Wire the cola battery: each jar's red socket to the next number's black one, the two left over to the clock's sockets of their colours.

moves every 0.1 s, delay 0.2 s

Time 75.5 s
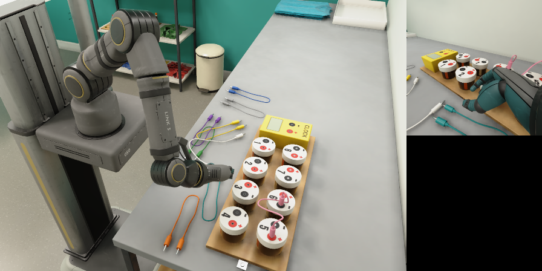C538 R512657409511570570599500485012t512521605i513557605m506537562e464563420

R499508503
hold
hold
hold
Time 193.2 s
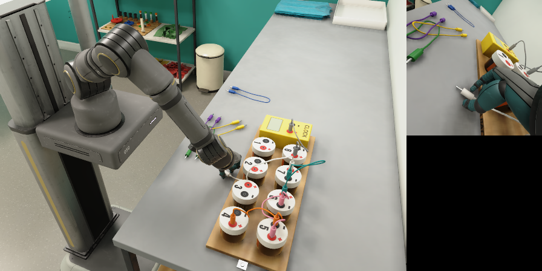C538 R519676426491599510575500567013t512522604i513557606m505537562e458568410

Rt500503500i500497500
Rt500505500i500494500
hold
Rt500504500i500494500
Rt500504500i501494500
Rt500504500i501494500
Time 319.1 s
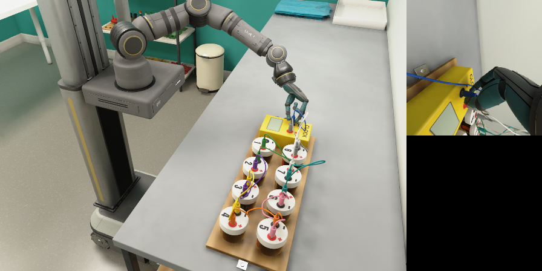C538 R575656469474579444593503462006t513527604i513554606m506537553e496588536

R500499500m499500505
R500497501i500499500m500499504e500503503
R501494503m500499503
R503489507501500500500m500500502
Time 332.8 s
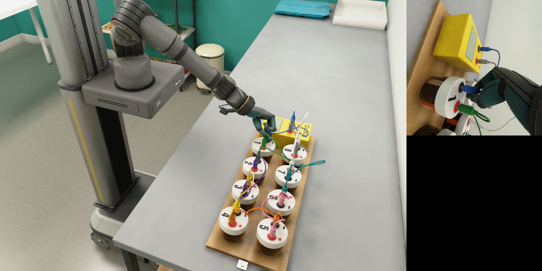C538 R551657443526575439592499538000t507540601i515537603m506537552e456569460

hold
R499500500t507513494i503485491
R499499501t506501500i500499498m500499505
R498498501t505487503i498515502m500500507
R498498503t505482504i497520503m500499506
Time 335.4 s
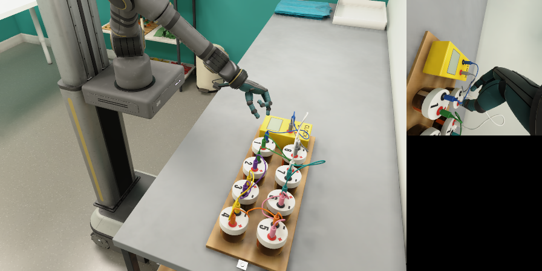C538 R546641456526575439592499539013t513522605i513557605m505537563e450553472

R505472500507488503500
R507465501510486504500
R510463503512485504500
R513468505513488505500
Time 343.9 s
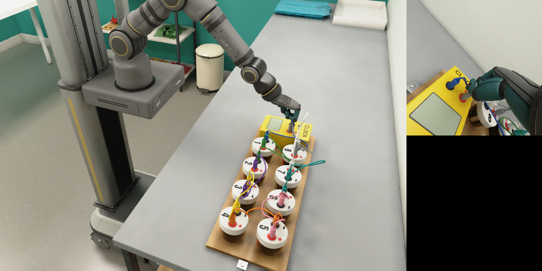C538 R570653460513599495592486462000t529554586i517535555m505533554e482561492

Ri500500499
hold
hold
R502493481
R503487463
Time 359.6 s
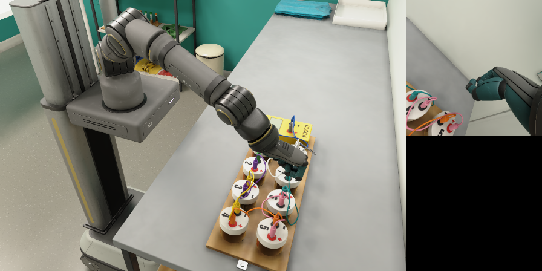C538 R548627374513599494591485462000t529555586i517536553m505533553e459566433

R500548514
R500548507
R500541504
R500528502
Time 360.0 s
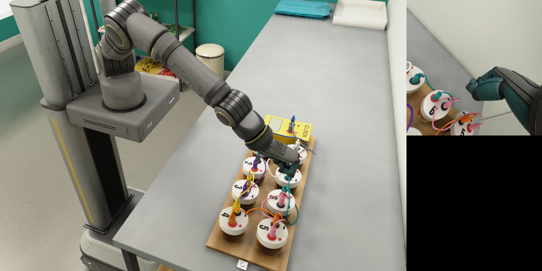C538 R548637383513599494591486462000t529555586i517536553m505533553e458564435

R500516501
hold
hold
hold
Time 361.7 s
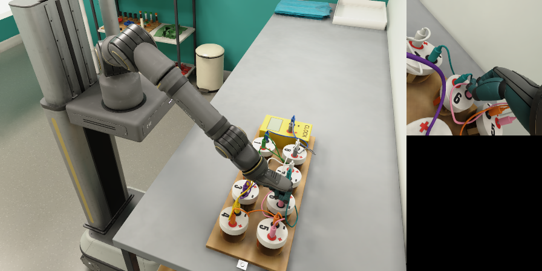C538 R549659384515599494591484462000t529555585i517536552m505534553e461575428

R499512498
R501509498i500499502m500499500
R500494499
R498478498i500499502m499498500
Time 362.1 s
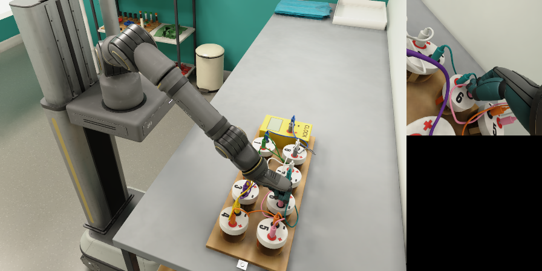C538 R548660384514599494591485462000t529555586i517535552m505535554e461575428

R493471487
R489469475
R485478464i500501500m500500499
R484489459
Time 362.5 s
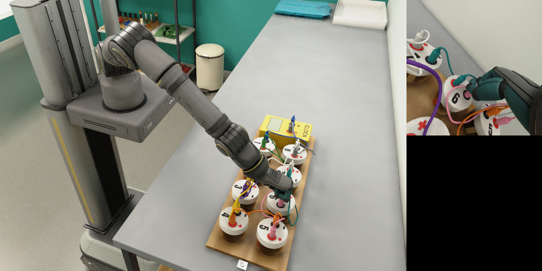C538 R548656383513599495592486462000t529554586i517534554m504533554e460573429

R486500465m501501500
R490507476
R495516487
R498522494
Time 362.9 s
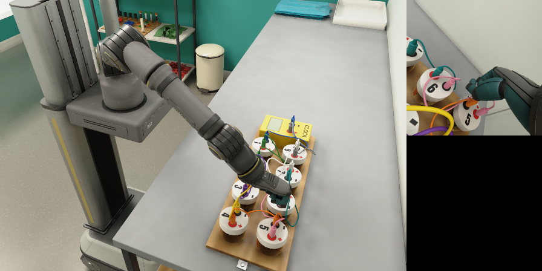C538 R543651372513599495592486462000t529555586i517535553m504533553e457575426

R500526497
R501528499
R502524501
R502518502
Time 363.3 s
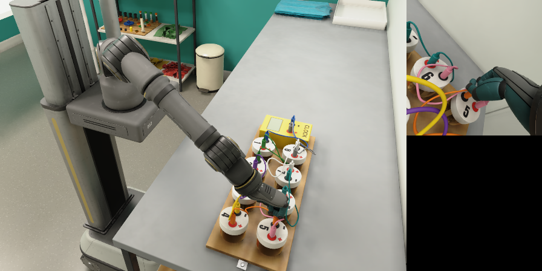C538 R542656369513599495592486462000t529555586i517535553m505534554e456580424

R499517504m499500500
R497512504
R495512502
R496512500i500499501m500499501
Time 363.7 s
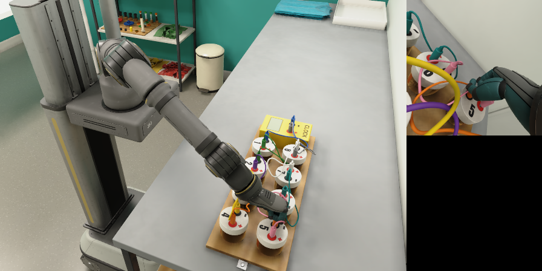C538 R543659369514599494591485462000t529555586i517536552m505534553e457582423

R498512499
R500510499
R500495500
R498480498
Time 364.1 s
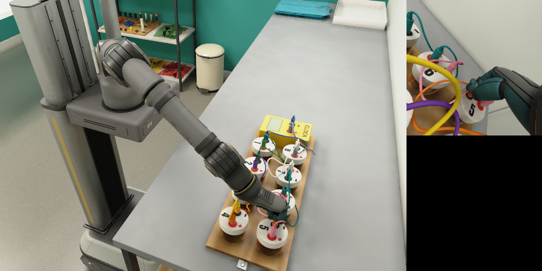C538 R542659369514599494591485462000t529555586i517536553m504534554e457582423

R493472487i500499501
R489471476
R489483474
R493498481
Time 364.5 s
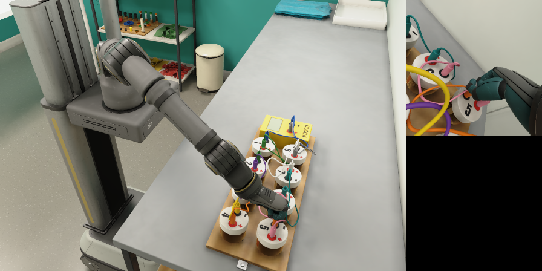C538 R542656368513599495592486462000t529555586i517535553m504533554e456580424

R497512491
R499519496i500501500
R499520498
R499517498m500500499
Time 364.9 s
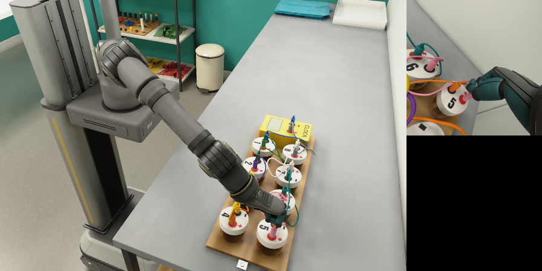C538 R539653362513599495592486462000t529555586i517535554m504533554e455582422

R499517499
R500519499
R501519501m501500500
R502518503
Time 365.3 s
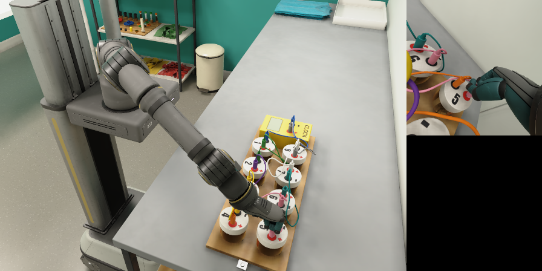C538 R539657361513599494592486462000t529555586i517536553m504534553e456585421

R500517504i500499501
R497512504m500500501
R496512502m500500502
R496512499
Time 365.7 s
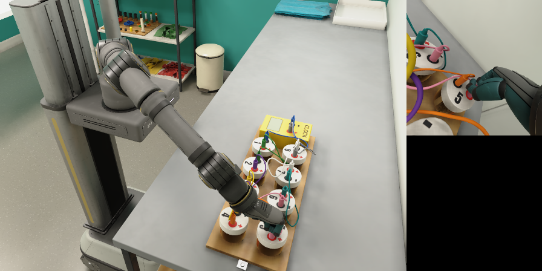C538 R539659361514599494591485462000t529555586i517536553m505534552e456587421

R499512498
R501509498i500499500m499500501
R501495499
R499480500i501499501
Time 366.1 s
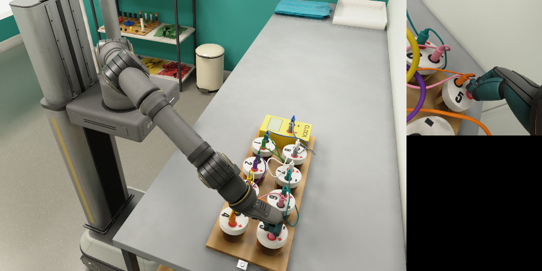C538 R539659361514599494591485462000t529555586i517536553m505534553e456587421

R499472501i501499501m500499502
R499471502
R499479502i499500500m500499500
Ri499501500m500500499
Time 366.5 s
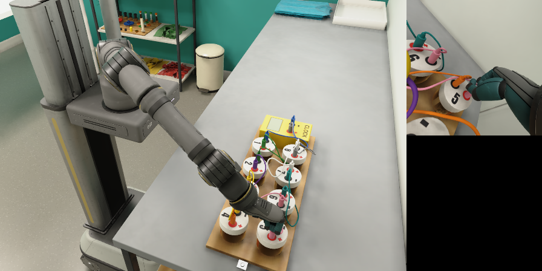C538 R539656361513599495592486462000t529555586i518535553m504534554e455585421

hold
hold
hold
R501494501
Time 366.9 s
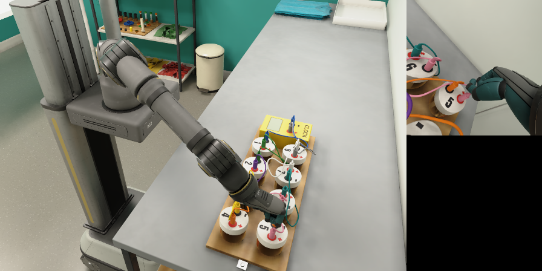C538 R538651361513599495592486462000t529555586i517535553m504533554e455581422

R501488504
R501475508
R501463513
R501451518
R502444524
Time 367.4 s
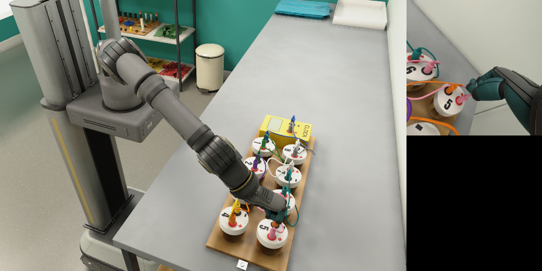C538 R539648362513599495592486462000t529555586i517536553m504534554e455579423

R503447533
R504455542
R505469553
R505481561
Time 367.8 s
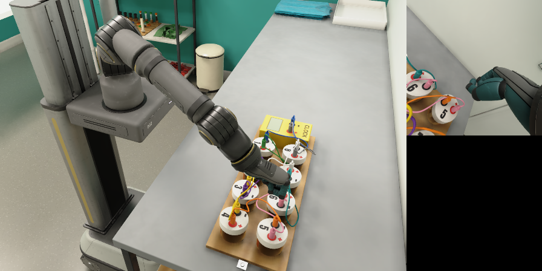C538 R539633368513599494592486462000t529555586i517536553m504534554e453568429

R506491568
R506496572
R507499575
R506500575
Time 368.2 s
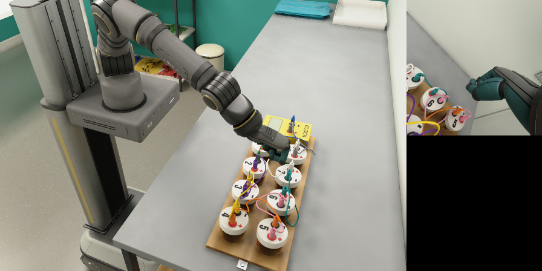C538 R541625385513599494592486462000t529555586i517536553m504534554e451556439

R506500575
R506500575
R506500574
R506501573
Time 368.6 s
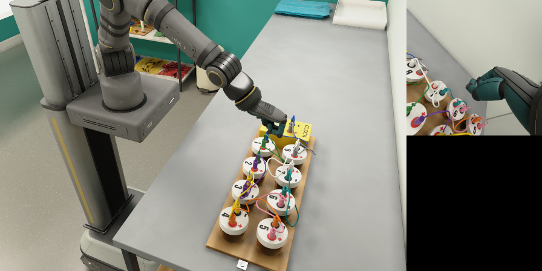C538 R544624408513599494592486462000t529555586i517536553m504534554e451547452

R506505569
R506512562
R505523551
R504534540
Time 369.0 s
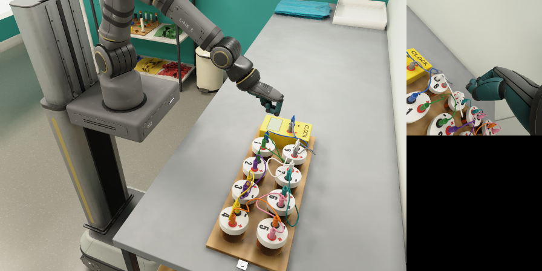C538 R546625430513599494592486462000t529555586i517536553m504534554e453543466

R503543528
R502549519
R502546512
R501541508
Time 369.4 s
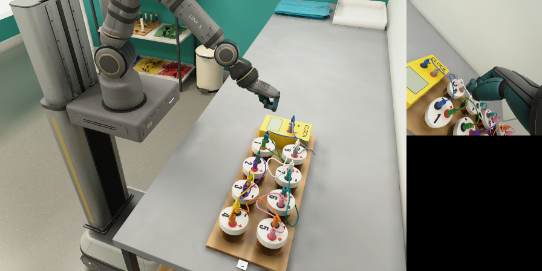C538 R548634444513599495592486462000t529555586i517536553m504534554e458543475

R500527505
R500515502
hold
hold
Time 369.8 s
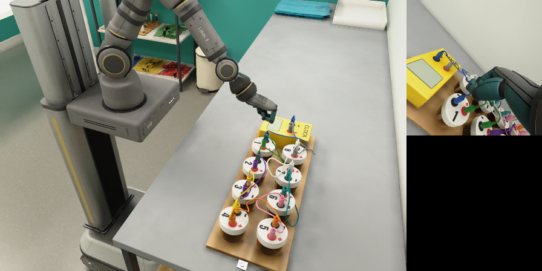C538 R548647448513599495592486462000t529555586i517536553m504534554e467548480

hold
hold
R500509499
R500518499
R500526499
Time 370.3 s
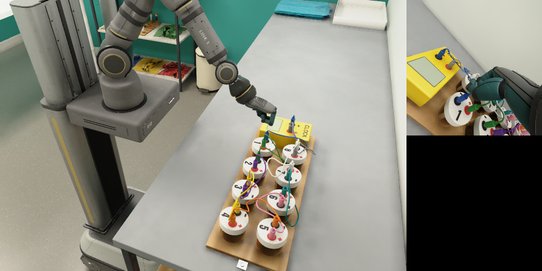C538 R548648448513599495592486462000t529555586i517536553m504534554e469549480

R500529499
R500529499e521517507
R501528498e521518507
R501523499e517515506
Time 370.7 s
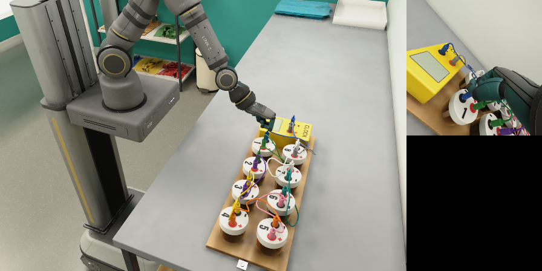C538 R548654448513599495592486462000t529555586i517536553m504534554e473551481

R501518501e512511505
R499513502e507507504
R497513503e505505503
R496512500i501499501m500501502
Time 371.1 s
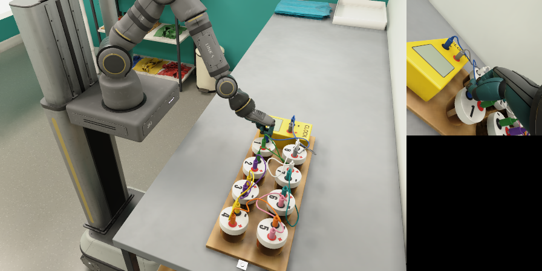C538 R549659447514599495591485462000t529555586i517536553m504533552e477555482

R496512498
R499510497m500501503
R501506498
R501492498
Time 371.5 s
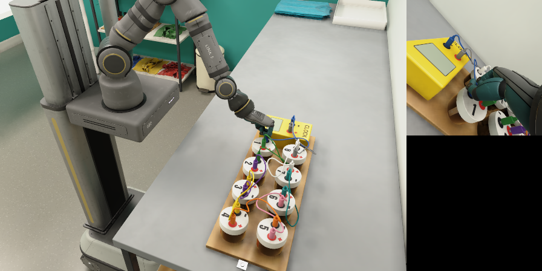C538 R548660448514599495591485462000t529555586i518535553m504534552e478555483

R498477497
R493469485m501500502
R489469474
R488483472m500499499
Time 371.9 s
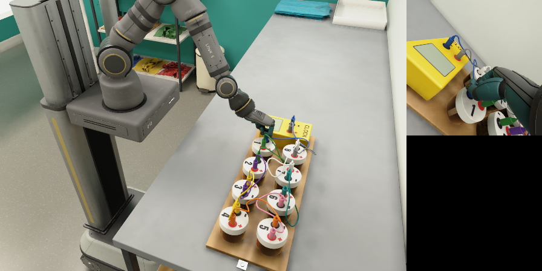C538 R549659447513599494592486462000t529555586i518535553m504534555e476554482

R492498479
R496512489
R498521495m500500499
R500526498
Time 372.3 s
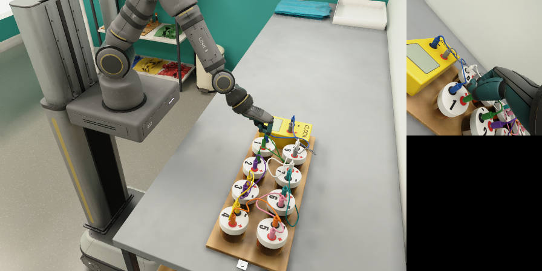C538 R545652441513599495592486462000t529555586i518535553m505534555e470550476

R501527498
R502523500
R501519502i499500501
R500516503i499500501
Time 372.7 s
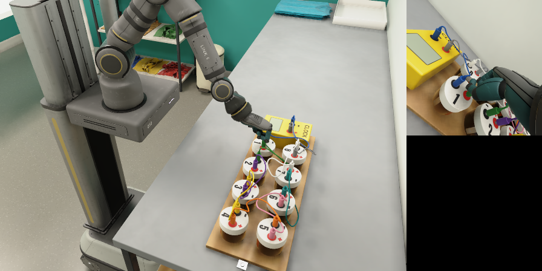C538 R545658439513599495591486462000t529555586i518535553m505534553e475553475

R496513503
R495512501
R496512498i500500502
R499512497
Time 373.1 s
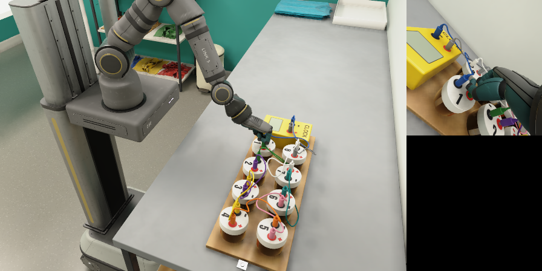C538 R546660439514599495591485462000t529555586i517535552m505534553e476554476

R501508497i500499502m499499501
R500494498
R498479497
R494471486m500499501
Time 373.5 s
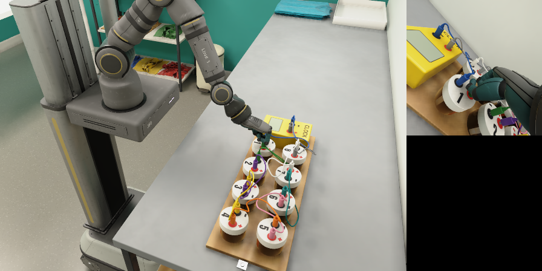C538 R545660440514599494592485463000t529555586i517536552m505534553e476554475

R489470474
R485479463
R484490459i501500500m500501500
R487499465
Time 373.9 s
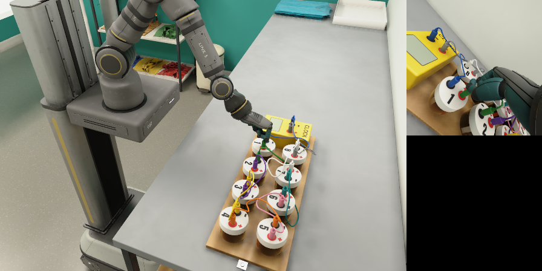C538 R544654437513599495592486462000t529555586i517535554m504533554e471550473

R491507475m500501499
R495515486
R498522494
R499527497
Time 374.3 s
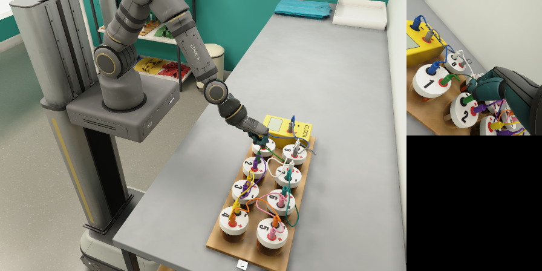C538 R539652426513599495592486462000t529555586i518535554m504534554e467549465

R500528498m501499500e523516503
R501523500e520514504
R501518501i499500500e515511505
R499514503e509507503
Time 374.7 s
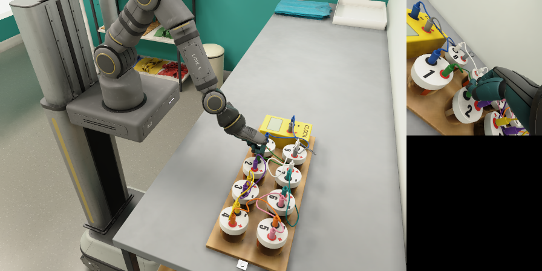C538 R539658424513599495592486462000t529555586i518535553m504534553e471553463

R496513503
R495513501m500500502
R495512499i500500502
R498512498m499499502
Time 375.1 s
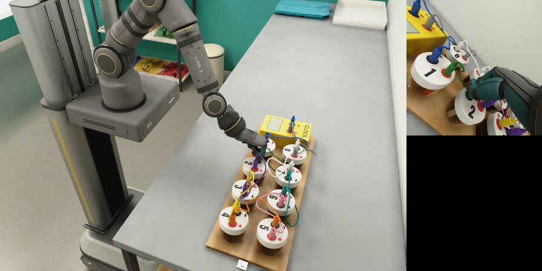C538 R540659424514599494591485462000t529555586i517536552m505534553e473554464

R500509498
R500494498i500499502
R499479500
R498472500m500499500
